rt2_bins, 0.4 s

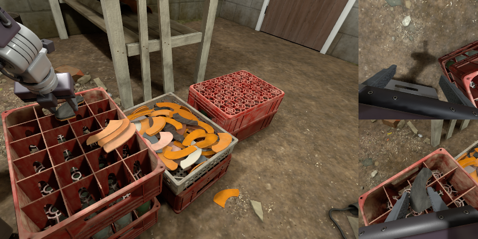R 444 -317 331, 48 15 -87, 32 -95 1, 48. L 406 -28 331, 0 0 -100, 0 -100 0, 110. Camera -6 -642 705, 76 -2 -65, 4 -100 8

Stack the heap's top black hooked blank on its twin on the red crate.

0 128 128 128 128 128 128 107 128 128 128 128 128 128 0
